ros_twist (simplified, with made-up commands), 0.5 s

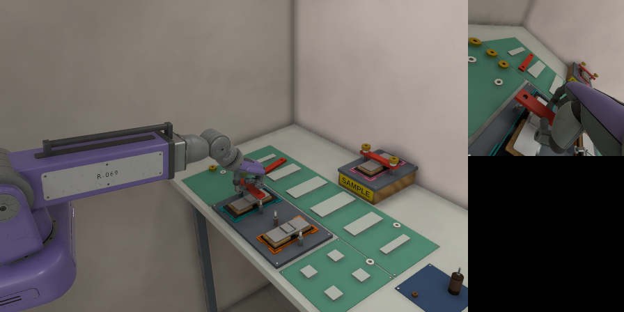R 627 167 64, 0 1 -100, 97 24 0, 2, tips 18 31 104, 18 64 105, 6 33 73, -8 29 66, -17 31 59. Base. Camera 287 -789 766, 26 83 -50, 94 -34 -7

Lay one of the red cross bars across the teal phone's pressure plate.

twist: {linear: {x: 0.003, y: -0.006, z: -0.007}, angular: {x: 0.01, y: 0.01, z: 0.00}}
gripper: {position: 0.000}
thumb: {thumb_x: 0.000, thumb_y: 0.000, thumb_z: 0.000}
index: {index_x: 0.000, index_y: 0.000, index_z: 0.000}
middle: {middle_x: 0.000, middle_y: 0.000, middle_z: 0.000}
ring: {ring_x: 0.000, ring_y: 0.000, ring_z: 0.000}
little: {little_x: 0.000, little_y: 0.000, little_z: 0.000}
cmd_vel: {linear: {x: 0.000, y: 0.000}, angular: {z: 0.000}}
